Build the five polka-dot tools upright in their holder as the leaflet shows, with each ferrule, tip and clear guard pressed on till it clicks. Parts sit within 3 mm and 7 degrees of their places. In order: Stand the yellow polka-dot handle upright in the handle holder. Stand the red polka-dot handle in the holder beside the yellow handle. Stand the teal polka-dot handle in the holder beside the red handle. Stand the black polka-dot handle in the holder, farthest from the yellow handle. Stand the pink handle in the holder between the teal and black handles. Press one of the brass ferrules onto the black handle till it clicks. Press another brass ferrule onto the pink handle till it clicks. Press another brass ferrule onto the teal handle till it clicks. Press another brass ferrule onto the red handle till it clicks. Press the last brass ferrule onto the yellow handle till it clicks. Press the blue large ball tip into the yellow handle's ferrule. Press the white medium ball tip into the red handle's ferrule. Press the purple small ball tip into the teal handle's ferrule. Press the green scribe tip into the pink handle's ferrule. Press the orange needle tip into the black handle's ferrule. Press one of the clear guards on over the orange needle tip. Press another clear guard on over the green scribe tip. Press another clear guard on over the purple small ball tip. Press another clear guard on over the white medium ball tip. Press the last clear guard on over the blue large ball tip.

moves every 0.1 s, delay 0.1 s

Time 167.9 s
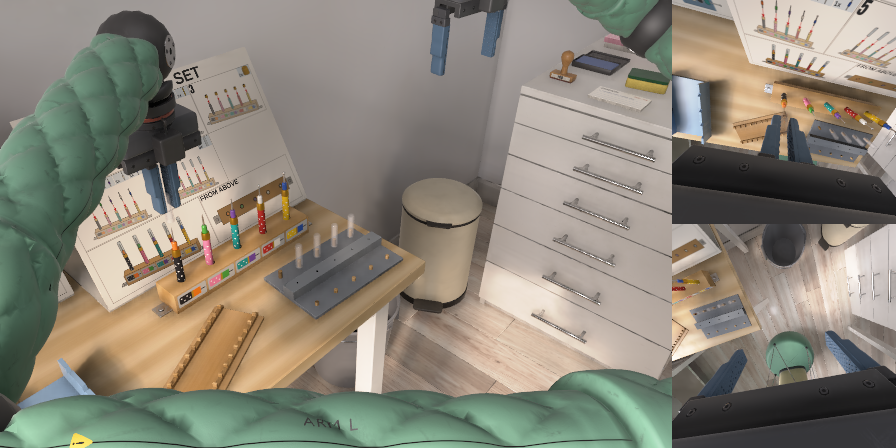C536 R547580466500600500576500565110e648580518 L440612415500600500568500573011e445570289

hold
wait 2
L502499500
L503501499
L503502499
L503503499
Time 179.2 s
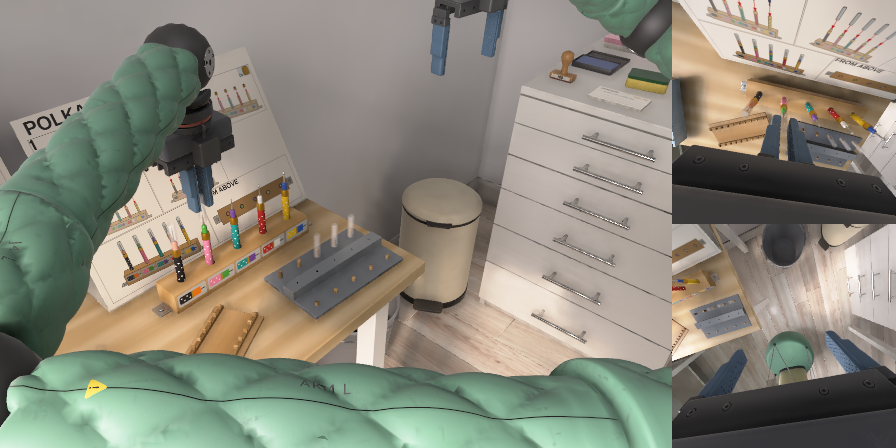C536 R547580466500600500576500565110e647580518 L449619425500600500568500574011e444571298

L501502500e499503505
L501504499
L501504499
L501504500
L502503500
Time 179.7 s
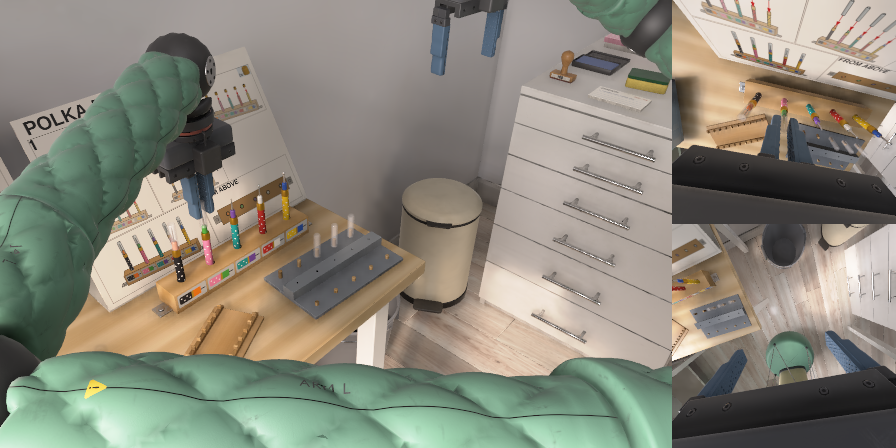C536 R547580466500600500576500565110e647580518 L449622425500600500568500574011e444572298

L502504500
L501504500
L501503500
L502503500
hold
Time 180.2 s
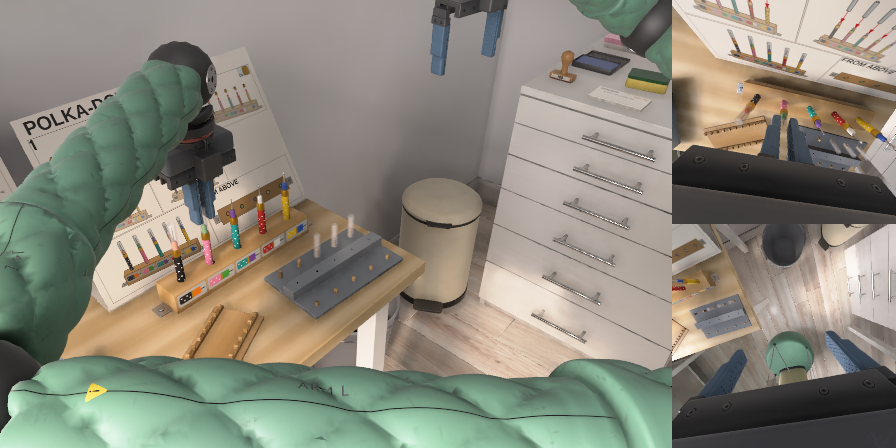C536 R547580466500600500576500565110e647579518 L449624425500600500568500574011e443573298

hold
hold
L501500500
L501498500500500500514
L502498500500500500511
hold
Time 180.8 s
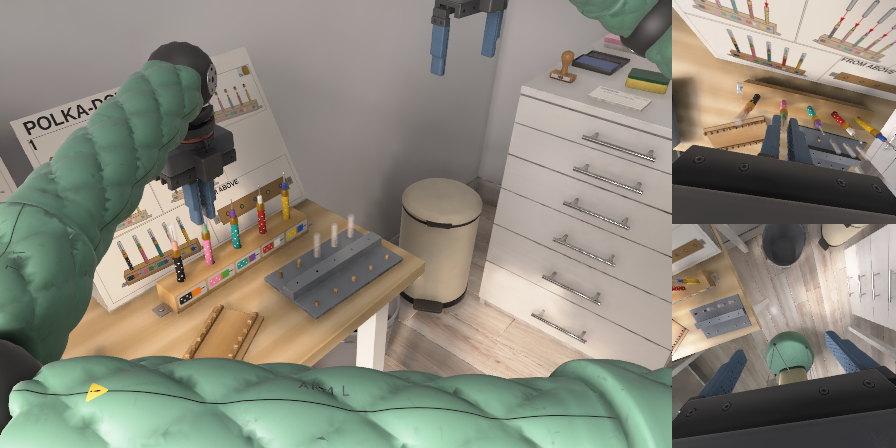C536 R547580466500600500576500565110e647580518 L449624425500600500568500574019e443573298

hold
L501496499
L501491500
L502484500
L505479501500501500500
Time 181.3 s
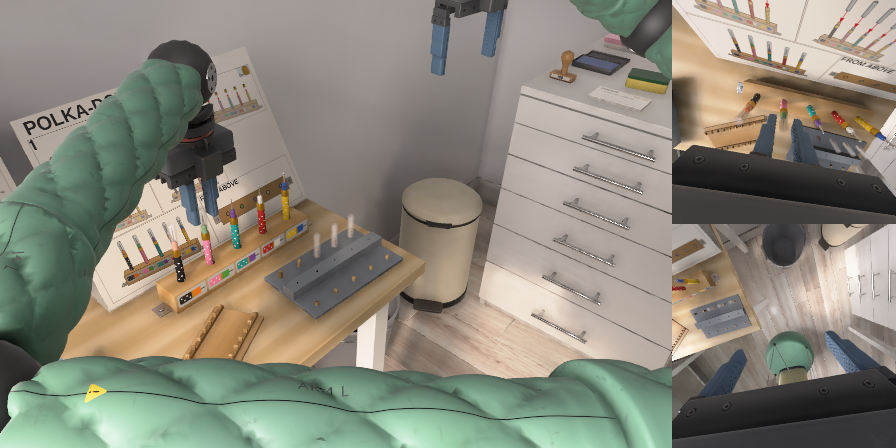C536 R547580466500600500576500565110e647579518 L449623425500600500568500574022e443572298

L511478503
L523483508500501500500e501490516
L535490512500502500500
L545495514
L550497516500502500500
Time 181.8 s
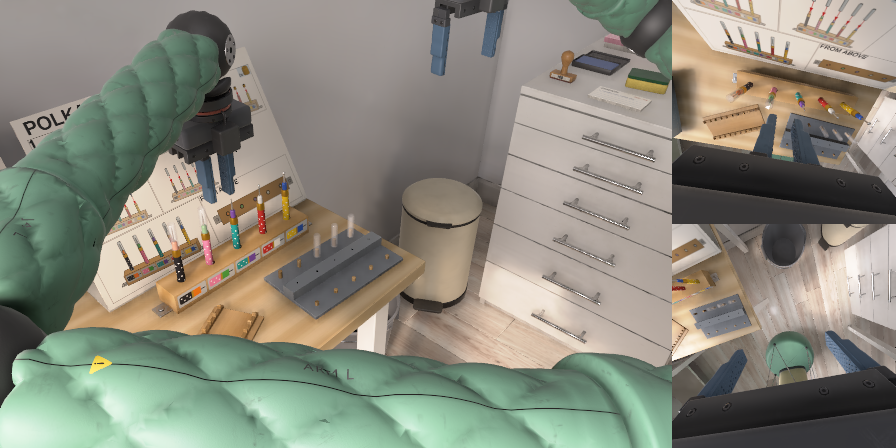C536 R547580466500600500576500565110e648580518 L458615428500600500569500572022e444568302

L552498517500502500500e501495533
L551500516500502500500e502494534
L546505514
L540514512500501500500
L527527509
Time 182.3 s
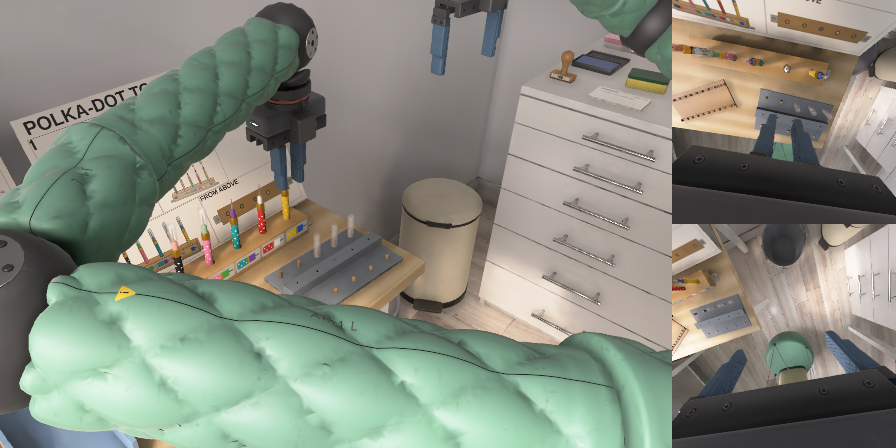C536 R547580466500600500576500565110e647579518 L483616436500600500571500570022e445565315

L516536505
L508541502e498519510
L504537500e498517506
L501527499e498514503
L501516499
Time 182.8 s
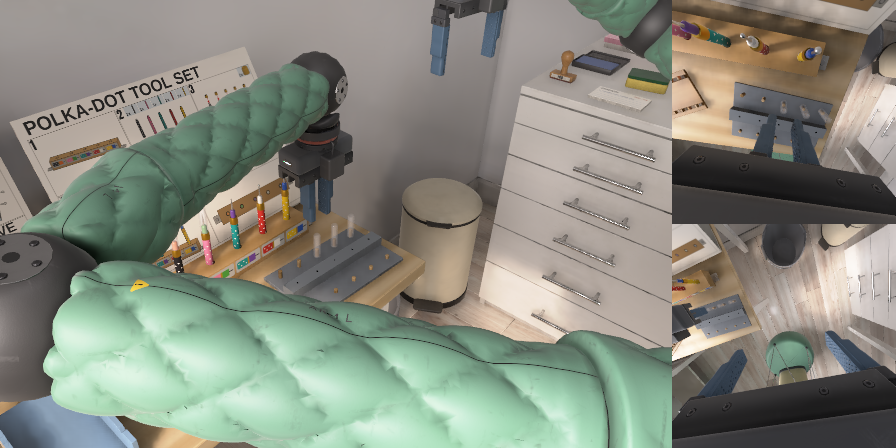C536 R547580466500600500576500565110e647580518 L491634438500600500572500570022e444572321

L501508500
hold
hold
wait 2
L500503499
L500508499
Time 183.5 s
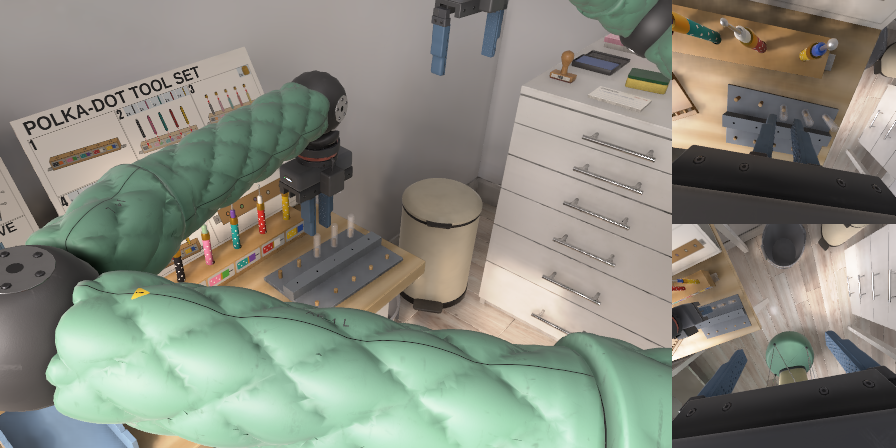C536 R547580466500600500576500565110e647579518 L491639438500600500572500570022e444574321

L501511500
L501511500
L501512500
L501511499
L501507500
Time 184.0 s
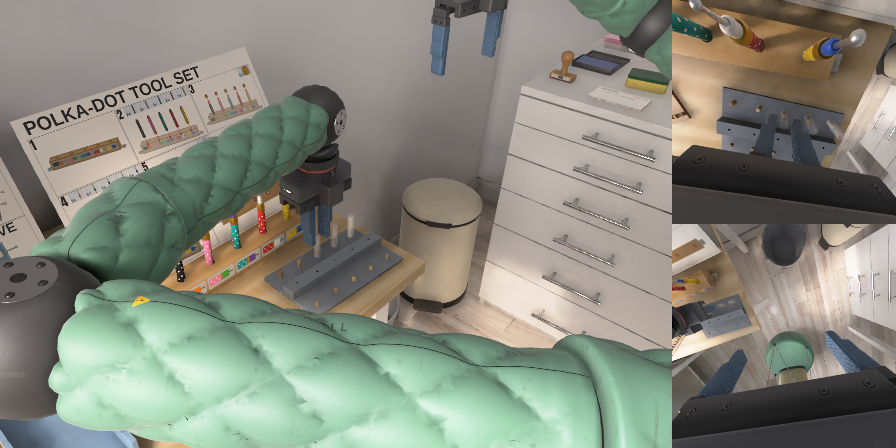C536 R547580466500600500576500565110e647579518 L491644438500600500572500570022e443577322

hold
L501499500
L501498499500500500478
hold
hold
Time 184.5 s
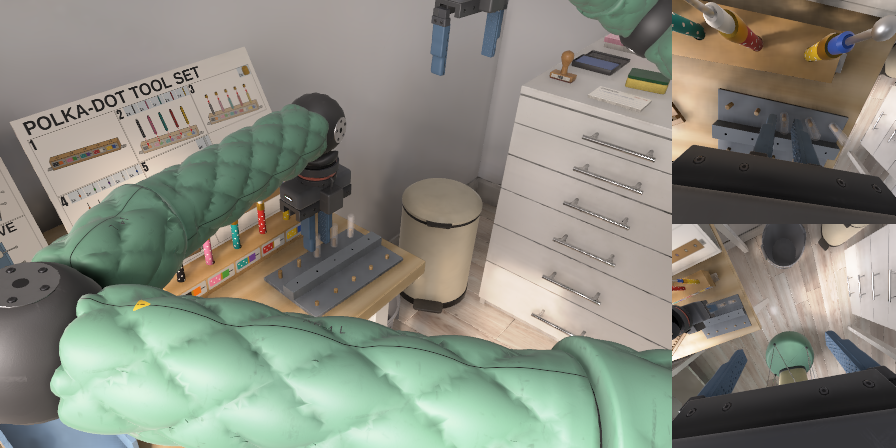C536 R547580466500600500576500565110e647579518 L491647438500600500572500570016e443578322

L501499500
L501498500
L501492500
L501485500
L501480500e501492503
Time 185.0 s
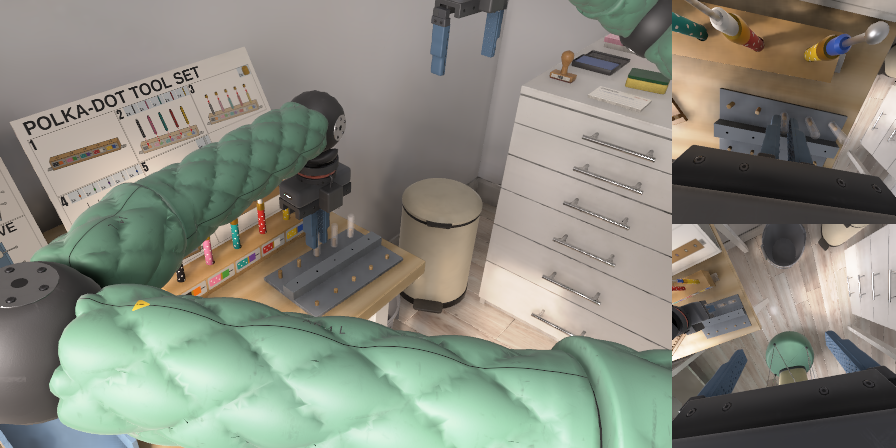C536 R547580466500600500576500565110e647579518 L490645438500600500572500570011e443578322

L502477500e501491503
L502469500e501489502
L501460500e502486503
L501450500500499500500e503481502
L500447499500498500500e504480503
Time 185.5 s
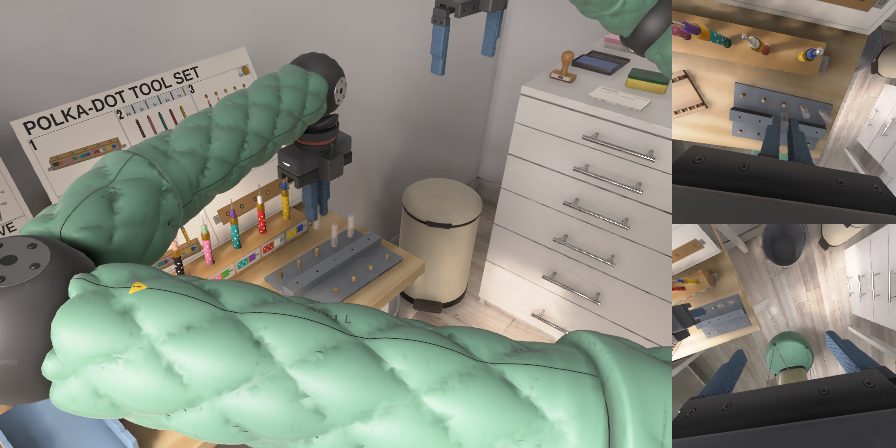C536 R547580466500600500576500565110e647579518 L490630438500600500572500570011e444571321

L494450499500498500500e503483500
L486458497500498500500e502488497
L472471495e500495491
L459480493500498500500e499501488
L451490491e498506486
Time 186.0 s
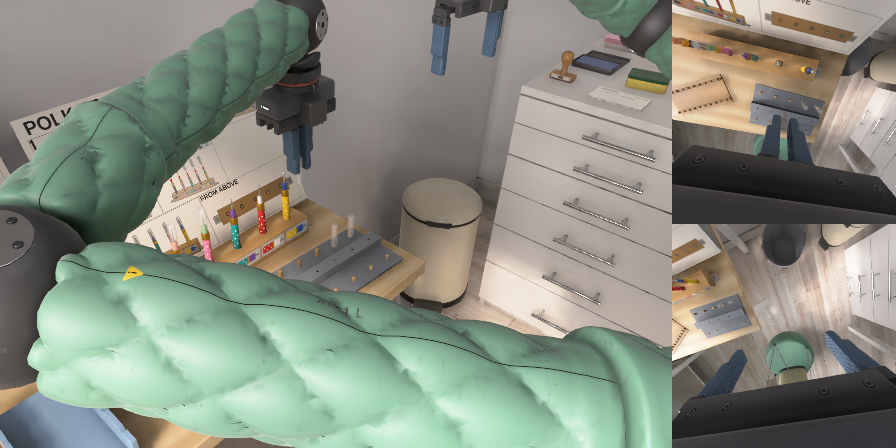C536 R547580466500600500576500565110e647579518 L482609437500600500569500572011e445563317

L450497491500499500500e498507487
L457503494
L467506497500499501500
L480510500
L490510502
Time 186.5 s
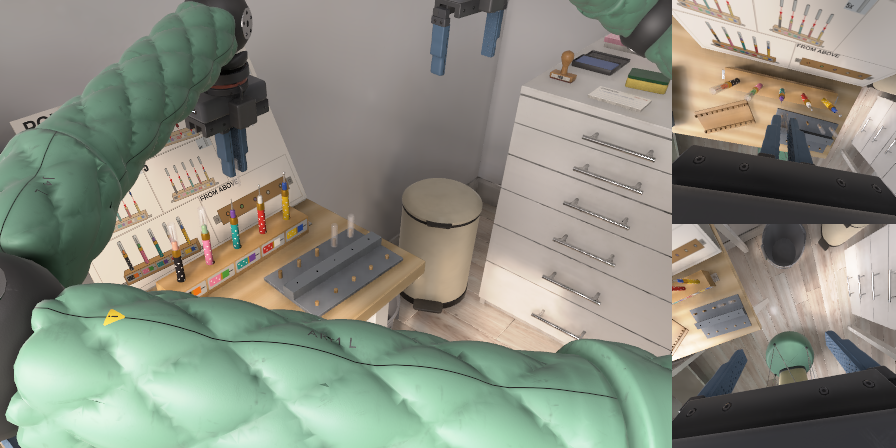C536 R547580466500600500576500565110e647579518 L460610434501600500568499573011e444565309

L497506501
hold
L502499500
hold
hold
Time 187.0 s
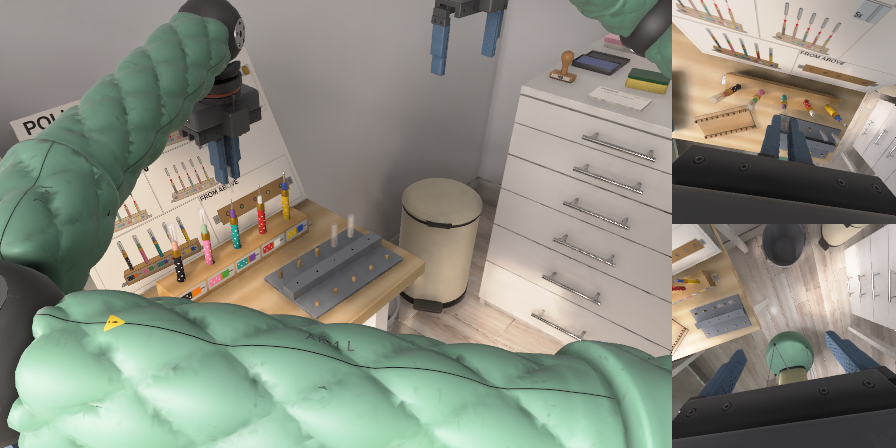C536 R547580466500600500576500565110e647579518 L458613435500600500568500574011e444567309

hold
L502499500
L502501499
L502503499499500500500
L502504500
L502504501
L501504500
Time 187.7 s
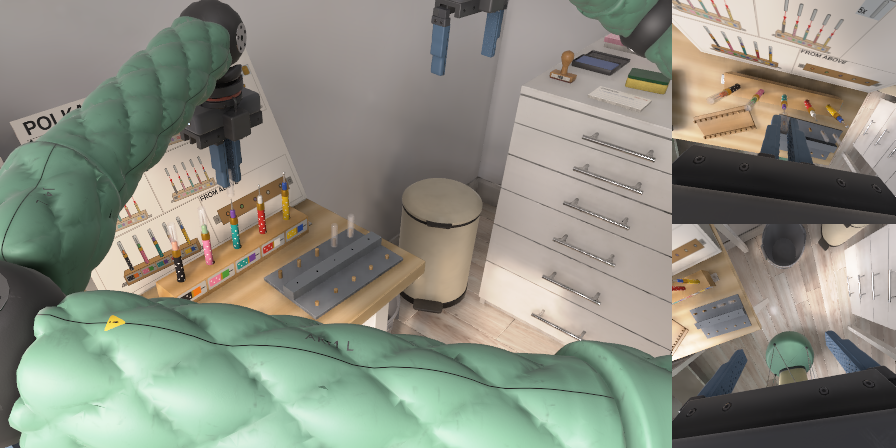C536 R547580466500600500576500565110e647579518 L458614435500600499568500574011e444568309

L501504499
L501504499
L502503500
L502503500
L501503500
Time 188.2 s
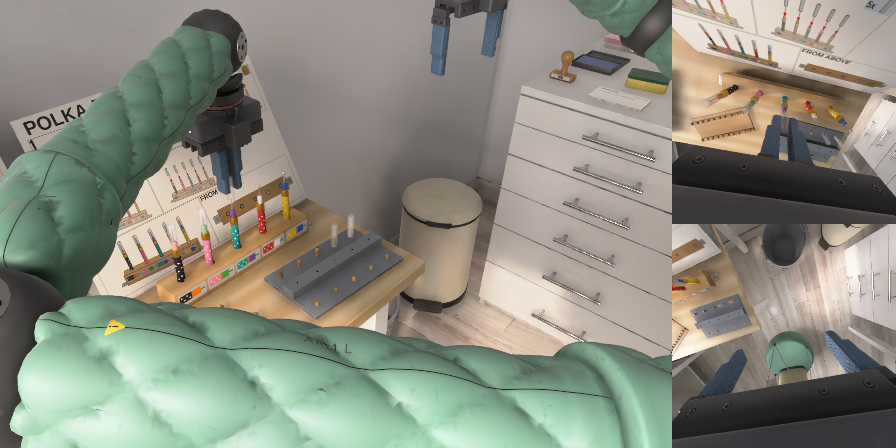C536 R547580466500600500576500565110e647579518 L458617435500600499568500574011e444569309

L501504500
L501504500
L502504500e500501505
L501503500
L501503500
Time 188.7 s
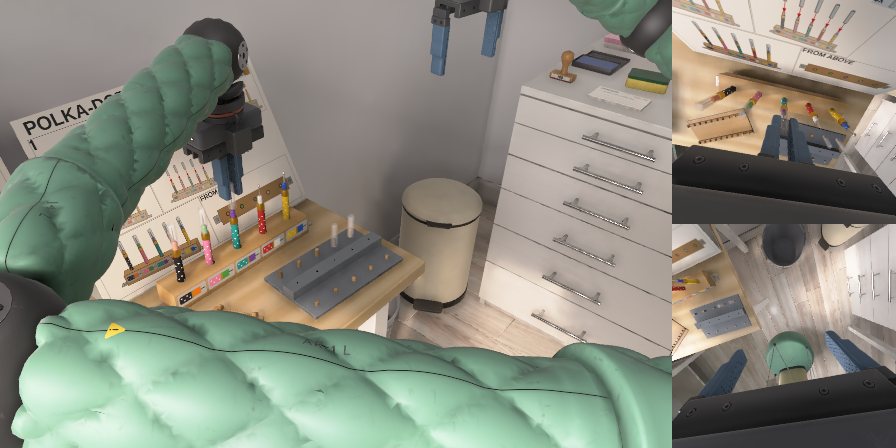C536 R547580466500600500576500565110e647579518 L458620435500600499568500574011e444570309

L501504500
L502504499
L502503499
L501503500
L501504500
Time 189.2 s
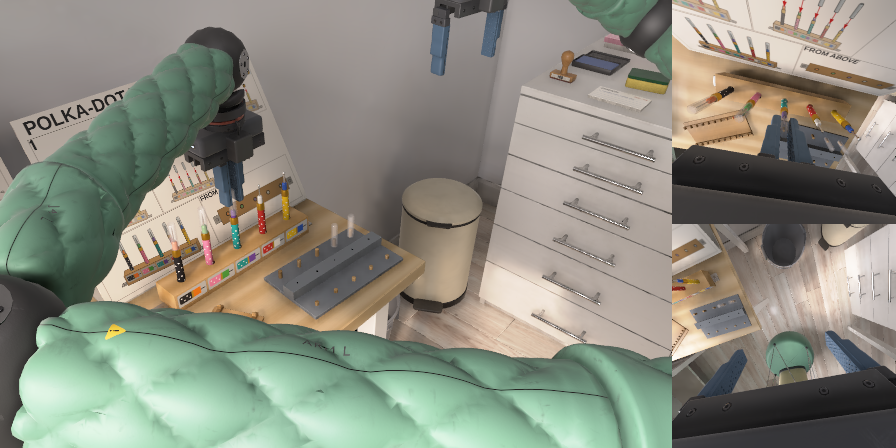C536 R547580466500600500576500565110e647580518 L458623435500600499568500574011e443570309

L501504500
L501503500
hold
hold
L501500499
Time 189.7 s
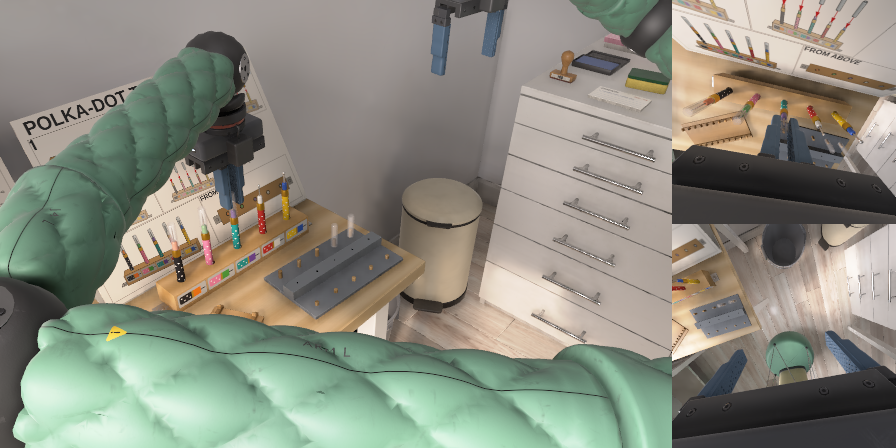C536 R547580466500600500576500565110e647580518 L458624435500600499568500574011e443571309

L501499499500500500514
L501498500500500500511
L502498500
hold
L502497499
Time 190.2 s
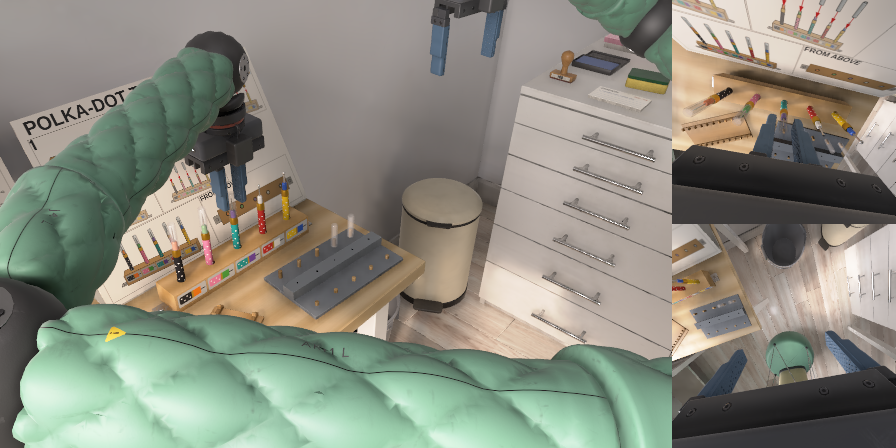C536 R547580466500600500576500565110e647580518 L458624435500600499568500574022e443571309

L501491500
L502484500
L505479501
L510479502500501500500
L521482506e502491515
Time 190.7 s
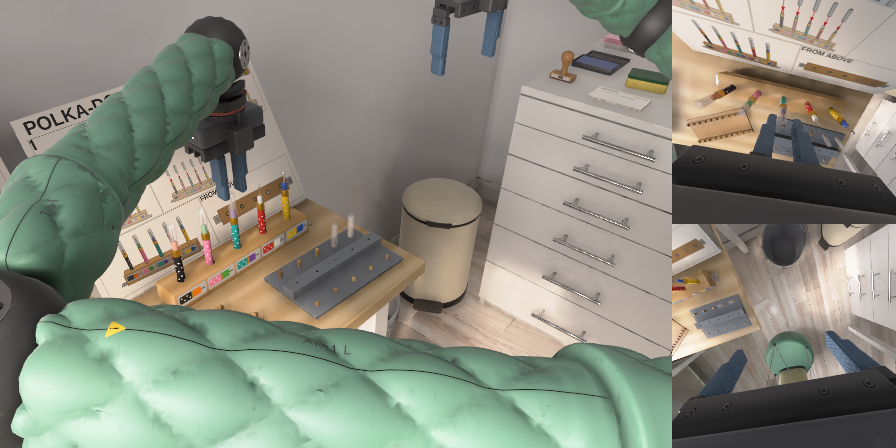C536 R547580466500600500576500565110e647580518 L459618435500600500568500573022e444570309

L533489509500502500500
L544494512
L550497513500503500500
L551499513e503496530
L552501513500502500500e504495532
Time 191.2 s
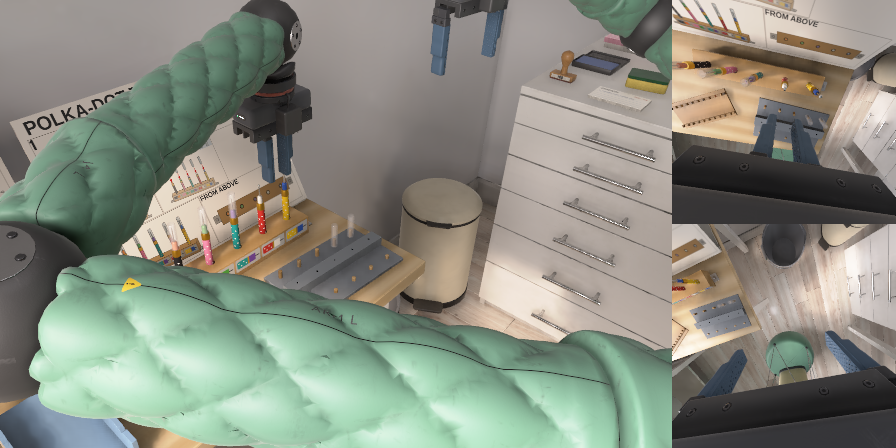C536 R547580466500600500576500565110e647580518 L478615440500600499571500571022e445566317

L546506512e504498530
L538515510500501500500
L524528506
L515538503
L506539500
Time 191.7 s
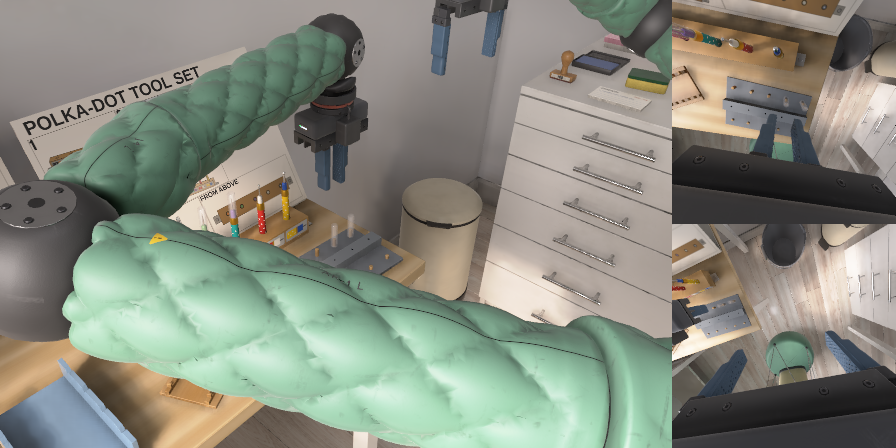C536 R547580467500600500576500565110e647579518 L497624445500600499572501570022e446565329

L502535499e498519506
L501526499e499514505
L501517499e499509503
L501507500e500508505
hold
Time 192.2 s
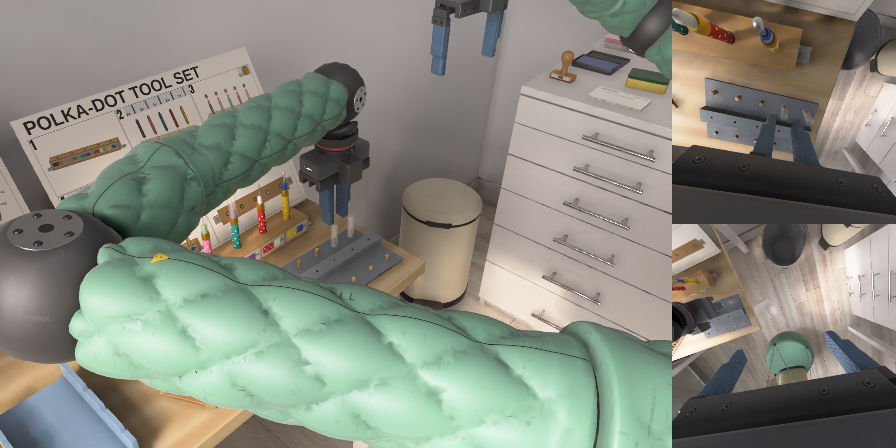C536 R547580467500600500576500565110e647580518 L498639445500600499572500570022e445573331

hold
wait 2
L501503500
L501508500501501500500
L501511499
L501511499
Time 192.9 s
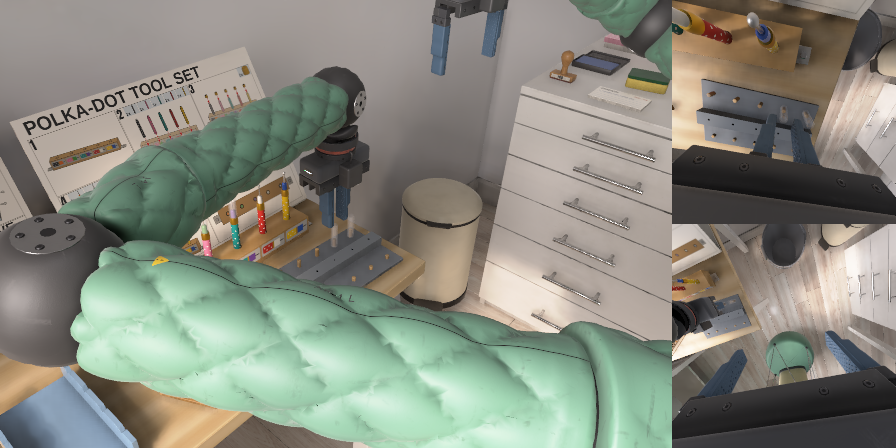C536 R547580467500600500576500565110e647579518 L498640445500600500572500569022e445574331

L501511500
L501510500
L501507499
hold
hold
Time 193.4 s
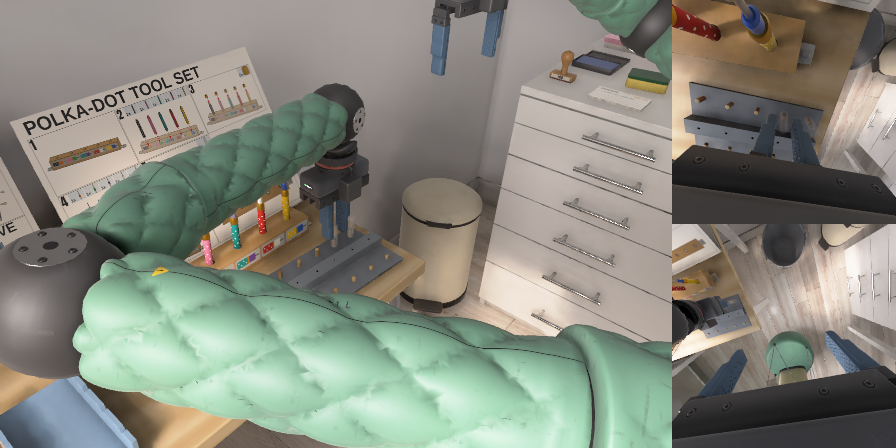C536 R547580467500600500576500565110e647579518 L498646445500600500572500569022e445578331

L501499500500500500478
hold
hold
hold
L501498500
L501492500
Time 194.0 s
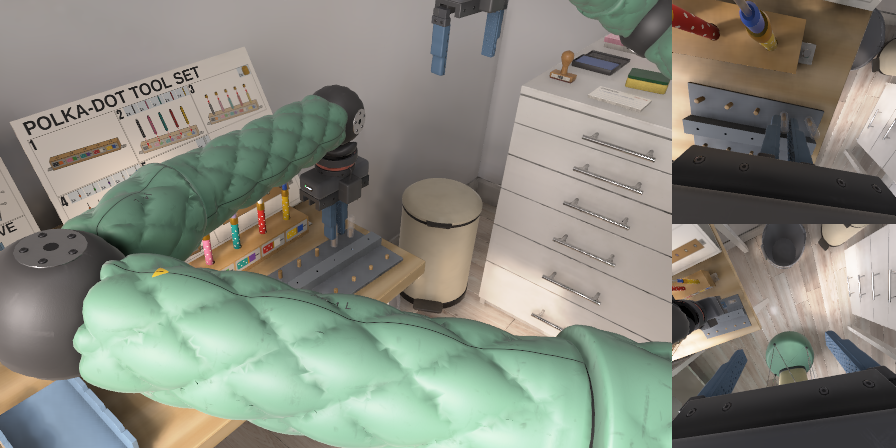C536 R547580466500600500576500565110e647579518 L498647445500600500572500569011e445578331

L501485499e501493502
L501481499
L501478499
L501471500500499500500
L500461500
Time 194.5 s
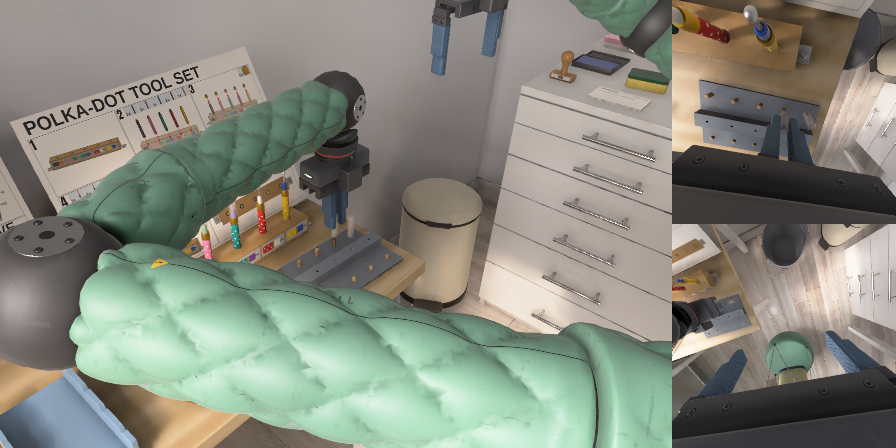C536 R547580466500600500576500565110e647579518 L498640445500600500572500569011e445574331

L501453500500499501500e503481502
L500449499500498500500e504479502
L496450499500498500500e504481501
L488456499500498500500e503486499
L476468498e501493495
